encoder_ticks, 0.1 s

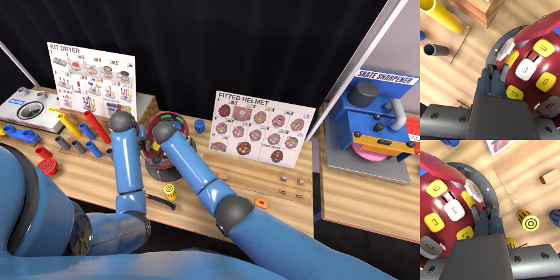R joints -53 39 57 -17 -87 74, 497 228 167, 31 -7 -95, -36 -93 -5, 6. L joints 26 7 107 -2 -94 -5, 493 428 179, 30 19 -94, 39 -92 -6, 6. Torso joints 761. Base. Head 14 56. Camera 99 18 895, 54 14 -83, 25 -97 0
1446,2489,2692,1857,1053,2891,6,2345,2129,3271,2023,979,1996,6,761,0,0,2048,2211,2684

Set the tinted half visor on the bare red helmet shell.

1446,2490,2687,1857,1057,2892,0,2344,2127,3264,2023,986,1998,0,761,0,0,2048,2210,2685
